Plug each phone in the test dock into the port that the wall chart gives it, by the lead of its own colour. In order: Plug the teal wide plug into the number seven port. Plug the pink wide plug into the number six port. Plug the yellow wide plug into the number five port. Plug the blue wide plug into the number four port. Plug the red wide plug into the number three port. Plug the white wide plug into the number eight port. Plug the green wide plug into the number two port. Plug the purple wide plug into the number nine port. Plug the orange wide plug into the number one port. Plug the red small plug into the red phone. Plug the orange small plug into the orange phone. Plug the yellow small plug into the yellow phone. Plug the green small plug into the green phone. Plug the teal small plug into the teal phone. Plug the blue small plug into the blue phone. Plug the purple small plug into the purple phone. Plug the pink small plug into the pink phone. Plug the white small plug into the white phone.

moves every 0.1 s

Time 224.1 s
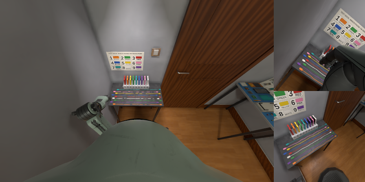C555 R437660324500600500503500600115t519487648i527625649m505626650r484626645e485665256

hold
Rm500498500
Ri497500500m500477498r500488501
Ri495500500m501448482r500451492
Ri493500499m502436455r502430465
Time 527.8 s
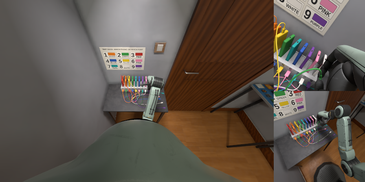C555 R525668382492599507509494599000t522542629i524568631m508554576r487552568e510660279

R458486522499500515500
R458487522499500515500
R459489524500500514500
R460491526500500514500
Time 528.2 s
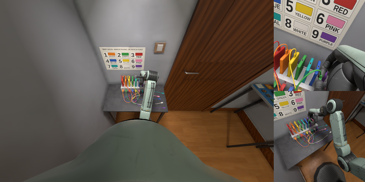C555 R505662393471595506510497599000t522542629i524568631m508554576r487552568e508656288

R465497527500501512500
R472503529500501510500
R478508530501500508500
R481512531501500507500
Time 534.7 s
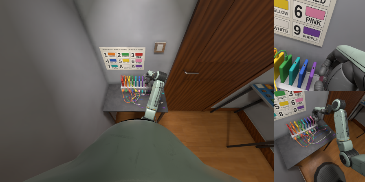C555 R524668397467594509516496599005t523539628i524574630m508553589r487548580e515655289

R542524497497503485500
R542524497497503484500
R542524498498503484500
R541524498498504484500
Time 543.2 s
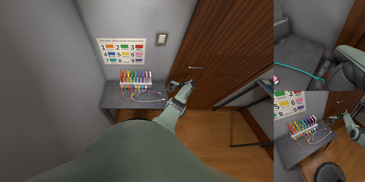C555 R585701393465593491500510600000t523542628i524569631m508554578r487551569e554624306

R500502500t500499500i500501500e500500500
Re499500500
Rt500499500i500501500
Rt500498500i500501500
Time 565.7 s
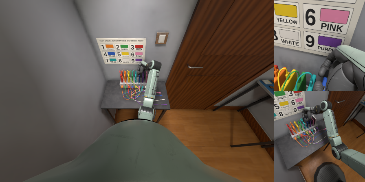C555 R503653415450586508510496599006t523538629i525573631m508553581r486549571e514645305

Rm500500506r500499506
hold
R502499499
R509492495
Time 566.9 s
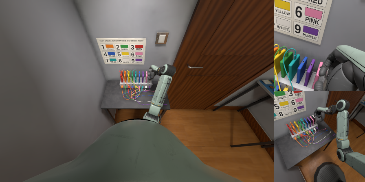C555 R528650392465594508508494600005t522539628i524574630m508552589r486548579e521651294

R532528482500498482500
R532527483500498481500
R532528483500498481500
R532528483500498482500
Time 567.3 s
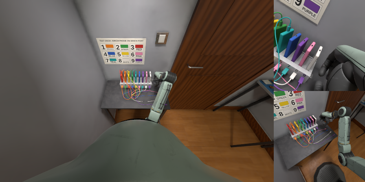C555 R543663385492599507503493600005t522539628i524574630m508552590r486548579e520656286

R531528483500499482500
R530529483500499482500
R528531484500499483500
R522532488500499487500
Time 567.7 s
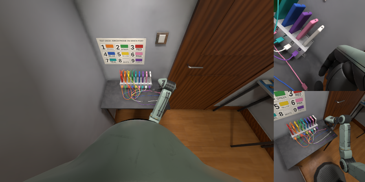C555 R558676377518598507499493600005t522539628i524574630m508552590r486548579e516660276

R514532493500499492500
R507532497500500496500
R502529499500500498500
R499517500
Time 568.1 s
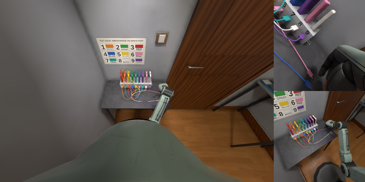C555 R562690375525596507498493600005t522539628i524574630m508552590r486548579e513662270

hold
hold
hold
R501509500502502500500
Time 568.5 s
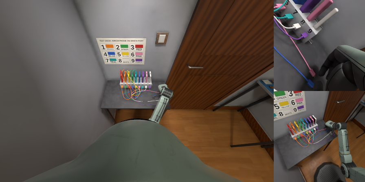C555 R562691375526596507498493600005t522539628i524574630m508552590r486548579e513663269

R501517500503504500500
R500516500502503500500
R500512500502502500500
R500511500
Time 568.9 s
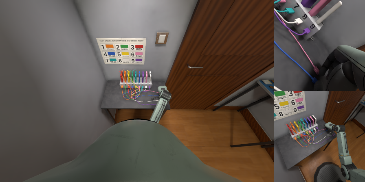C555 R562697375526596509502490599005t522539628i524574630m508552590r486548579e511664266

R500510500
R500506500
Ri500501501
hold
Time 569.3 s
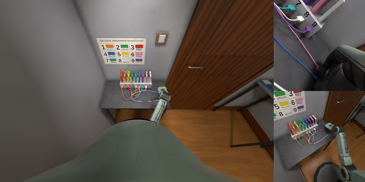C555 R562699375526596510503489599005t522539628i524573629m508552590r486548579e511664266

Rt500501500i500500501
Rt500504500i500497501
Ri500497501
Rt500504500i500497501
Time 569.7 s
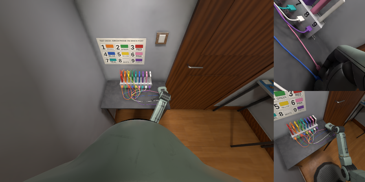C555 R562699375526596510502489599001t522542628i524571630m508552590r486548579e511664266

Rt500503500i500496501
Rt500499500i500501501
Rt500501498i500499499m500500498r500500499
Rt500502498i500498498m500499496r500500496
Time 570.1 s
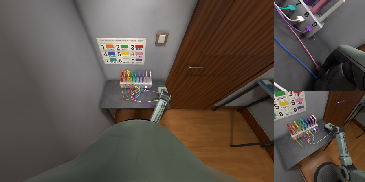C555 R562699375526596510502489599000t522542628i524570630m508552589r486548579e511664266

Rt500503499i500497499
Rm500500496r500500496
Rm500500496r500500497
Rm500500496r500501497
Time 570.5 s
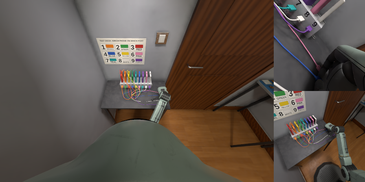C555 R562699375526596510503489599000t522542628i524569630m508552584r486548574e511664266

Rm500500496r500501497
hold
Rt501503499m500501497r500501498
R500502500
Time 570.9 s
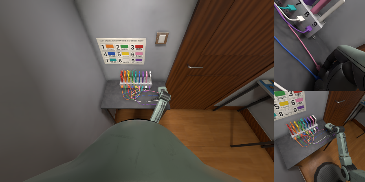C555 R562699375526596510503489599000t522542628i524569630m508552579r486550571e511664266

R500496500m500501498r500501498
R502490500
R510489500498500502500
R518492500496499505500t500502500i500498500m500500501r500500501
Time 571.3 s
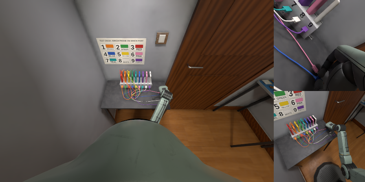C555 R565696375524597508502491600000t523542628i524569630m508553578r486550569e512663267

R526497501495499507500m500500503r500500502
R532501501495500508500t500502499r500499503
R533502500495500508500t500503499m500500503
R532502500495499508500i500497499
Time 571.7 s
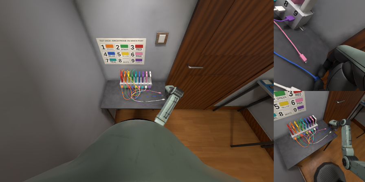C555 R578696375512599501502499600000t522543629i524569631m508553581r486550572e523659276

R527503500495499507500m500500501
R521506500496500505500t501504498i501496498m500500499r500501499
R511510500m500500498
R503511500500500501500i501497498
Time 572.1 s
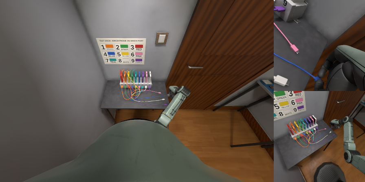C555 R585700374505600496501504600000t523543629i525569631m508553580r486550571e531654282

R500507499t500501500i500499500m500500501r500499500
R500502500t499500500i499500500r500499501
Rt500499500i500501500
Rt500498500
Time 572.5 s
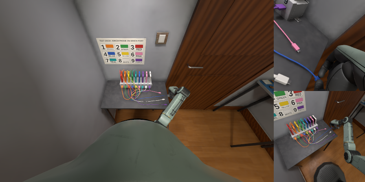C555 R585701374505600496501504600000t522542629i524570631m508553581r486549572e531654282

Rt500497500i500503500m500500501r500500501
Rt500496500i499505500m500500504r500499504
Rm500499506r500499505
Rm500500506r500499505
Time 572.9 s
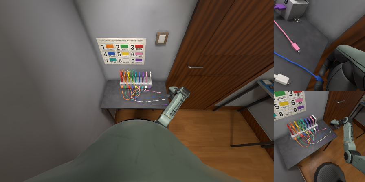C555 R585701374505600496501503600006t522538629i524574631m508552586r486548576e531654282

Rm500500503r500500504
Rm500500502
hold
hold
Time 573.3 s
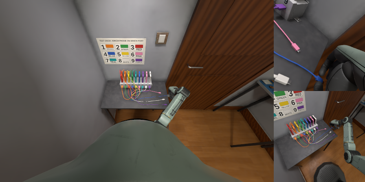C555 R585701374505600496501503600007t522538629i524575631m508552589r486548579e531654282

hold
hold
R500500500501500493500
R499501500502499485500
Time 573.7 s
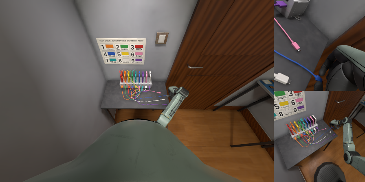C555 R586701374512599497501503600007t522538629i524575631m508552589r486548579e530655281

R497501500503499482500
R497500500503499482500
R498501500503498482500
R499502500503498482500
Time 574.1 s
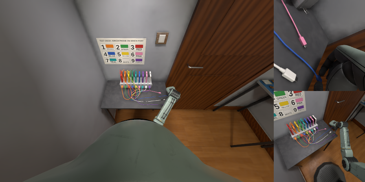C555 R586701375539592502499498600007t522538629i524575631m508552589r486548579e521660275

R498502500503499481500
R498501500503499481500
R498501500503498481500
R498501500503498482500
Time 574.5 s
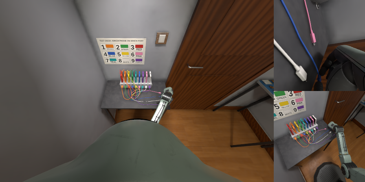C555 R587701375563577507496495600007t522538629i524575631m508552589r486548579e513663268

R498502500503499483500
R498502500502499484500
R499501500501499490500
hold
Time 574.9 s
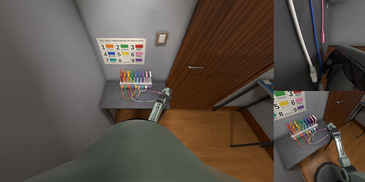C555 R587701375576564509494493600007t522538629i524575631m508552589r486548579e509664263

R500501500
Rt500502500i500498500
Rt500505500i501495500
Ri501495500
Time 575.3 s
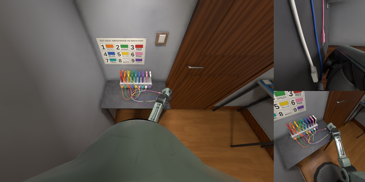C555 R587701375576564509494493600002t522541629i524572631m508552589r486548579e509664263

Rt500504500i501494500
Rt500498499i500499499
Rt500500498i500497498m500500499r500500499
Rt500502498m500500496r500500496
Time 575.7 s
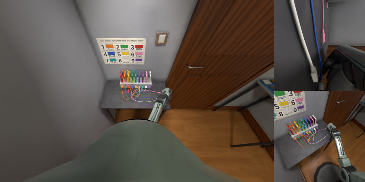C555 R587701375576564509494493600001t522541628i524570630m508552589r486549579e509664263

Rt500502499i500499499
Rt500502500i500498500m500500496r500500496
Rm500500497r500501497
hold
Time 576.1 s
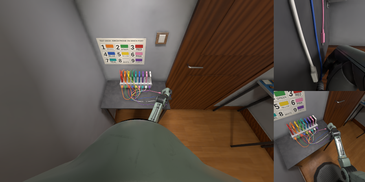C555 R587701375576564509494493600001t522541628i524569631m508552583r486549574e509664263

Rt501503500
hold
Rt501504499i501496498
Rt500506497i501494497m500501498r500500499
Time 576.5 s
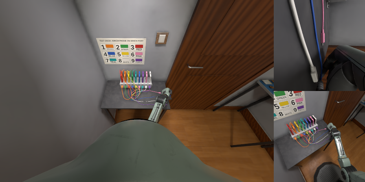C555 R587701375576564509494493600000t523542629i524569631m508552583r486550573e509664263

R500499500t501508496i502491496m500500497r500501497
R501494500t501508496m500500496
R501488500i502491495m500500496r500501497
R500481500r500501497
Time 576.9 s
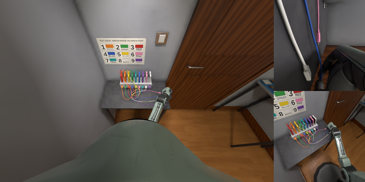C555 R587698375576564509494493600000t522542628i525569631m508553578r486551570e509664263

R498475500500501503500m500501498
R495468500500501509500
R492463500500501514500t501509496i501491495m500501499
R490461501499501517500t501511495i501489494
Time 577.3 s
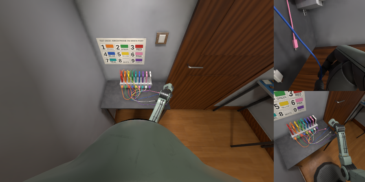C555 R584684375566575509496492600000t522542628i524569631m508554577r486551568e511664266

R488460502499502518500t502513494i502487493
R484461503499502519500t502515493i503486492m500500499
R479465505499501519500t502516491i503484490
R473469508499501519500t503518491i504483489
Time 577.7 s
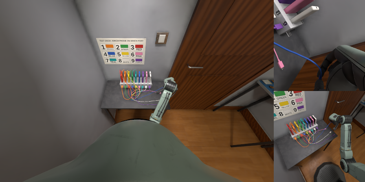C555 R574668377543590508499492600000t522543628i528568631m508554576r486551568e517660276

R468473510499502519500i502482489
R463476512499502519500
R458479514499501519500
R456481515499501519500
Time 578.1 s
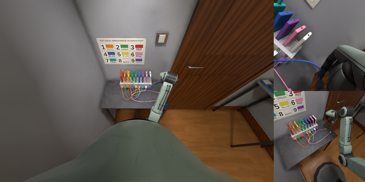C555 R556658382517598506504493600000t521543629i524569632m508554576r486551568e520656286

R456481515499501519500
R456482515499501519500
R456482516499502519500
R456482516499502519500
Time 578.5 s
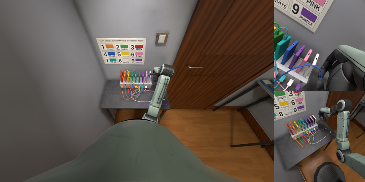C555 R536650389489599505508496600000t521543629i524569632m508554576r486551568e520651294

R456482516500501519500
R457485517500501519500
R459489520499501518500
R464496524500501515500
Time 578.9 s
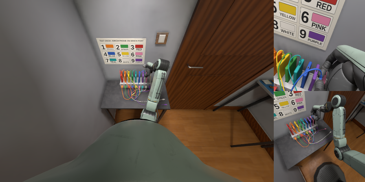C555 R516644398464593505510499600000t521543629i524569632m508554576r486551568e518648301

R471502527500501512500
R476508529500501509500
R481512530501501507500
R485516525501501505500
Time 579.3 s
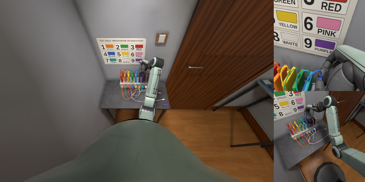C555 R506648410452588505510500599000t521543629i524569632m508554576r486551568e516645306

R489519519501501503500
R493520511501501502500
R496519503
R498513500t504516492i504484489r500501499
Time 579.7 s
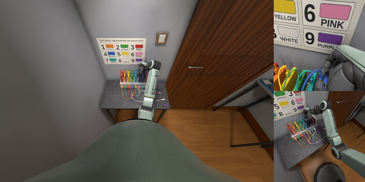C555 R503656414450587505511501599000t521543629i524569632m508554576r486551568e514645306

Rt504512494i503488492m500500499
Rt503508496i502491494r500501499
hold
Rt501508497
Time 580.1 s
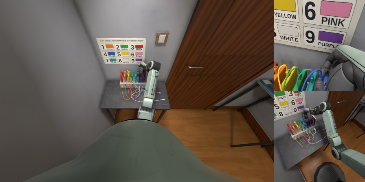C555 R503656414450587506511500599000t523542629i525569631m509554575r486553567e514646305

R502500500501500500500m500500501r500499500
R506499501502499500500
R509500502502499500500
R509501502502499500500
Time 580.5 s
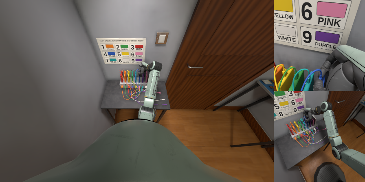C555 R505656415450586507510498599000t523542629i524569631m508554576r486552567e515646305

R506503501502499500500
R503504501
R501505500
R500505500
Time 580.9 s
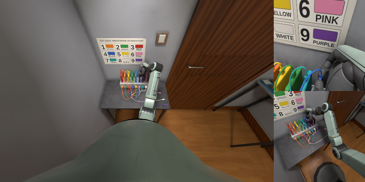C555 R507658415450586508510496599000t523542629i524568631m508554576r486552567e515646304

R499506500
R499508500t502511495i502489494
R499509500t502513494i503487493
Rt501514493i503486492
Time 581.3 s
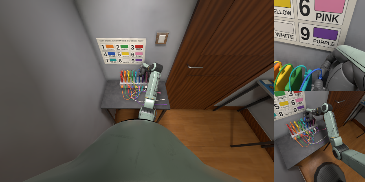C555 R507659416450586509510495599000t524542628i526568630m508554576r486552567e515646304

Rt501516492i503484491
Rt501518492i501483490
hold
Rt502518491
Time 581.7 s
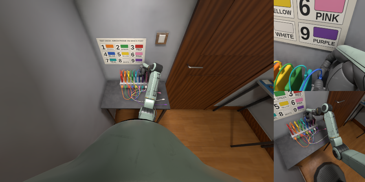C555 R507659416450586509510495599000t524543628i526569630m508554576r486552567e515646304

hold
R499507500
R498508500
R498510500
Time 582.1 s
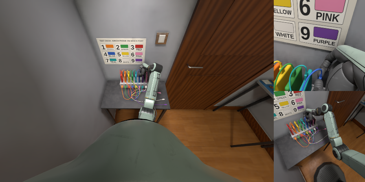C555 R506659416450586509510495599000t524543628i526569630m508554576r486552567e515646304

R498512500
R498513500
hold
hold
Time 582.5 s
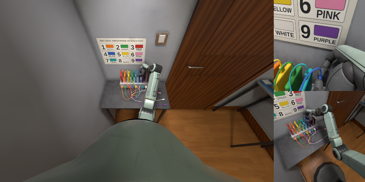C555 R506660416450586509510495599000t524543628i526569630m508554576r486552567e515647304

hold
Rt501516492
R499507500t500508497i500491496
R500504500t500500499i500499500
R500502500t500499500i500501500
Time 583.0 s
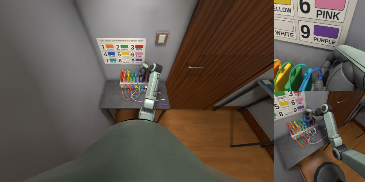C555 R506660415450586509510496599001t524542628i525569630m508554576r486552567e515647303

R500500499
R500499499t500499500i500501500
R501498500t500498500i500501500
R505493500t500498500i500502500
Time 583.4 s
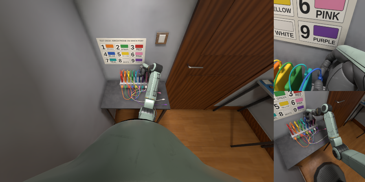C555 R507660415450586508510496599004t524540628i526571631m508554576r486552567e515646303

R510488500
R514485500t501500500
R513486500t499500500i500501499m500499505r500498505
R508492500i499501500m500499507r501497507
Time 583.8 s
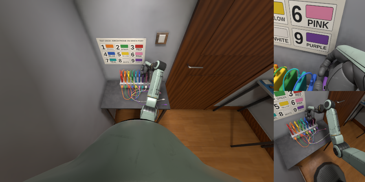C555 R512654415450586508510496599004t524539628i526572630m508553578r486550570e518644305

Ri499502500m500500507r500498507
R500499501i499502501m500500505
Rr500500502
R502498500i499502501
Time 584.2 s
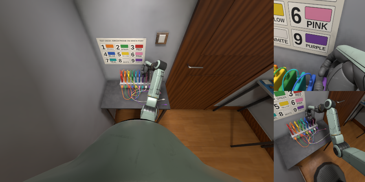C555 R512653415450586508510496599004t523539628i525573631m508553585r486549575e518644306

R509491495i499503500
R517484489
R522482478i500500499m500499502r500500502
R525483468i500499500m499499503r500500503
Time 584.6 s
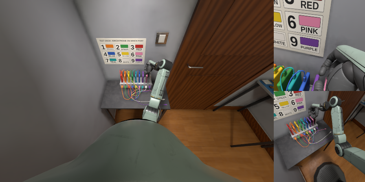C555 R520647407450586509510496599005t523539628i524575630m508552586r487549576e522644304

R526489462499499498500m499500504r500500503
R527497461499499495500r500500502
R527508463499499491500t499499501
R527517465499498487500r500500501
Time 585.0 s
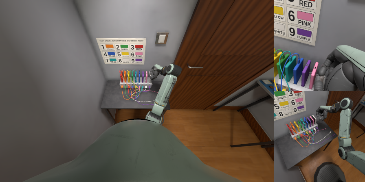C555 R533647391460591509509495599006t523539628i524574631m508552589r487549579e525649296

R527523466499498485500
R527525466499498485500
R526525467499498484500
R527525467499498484500
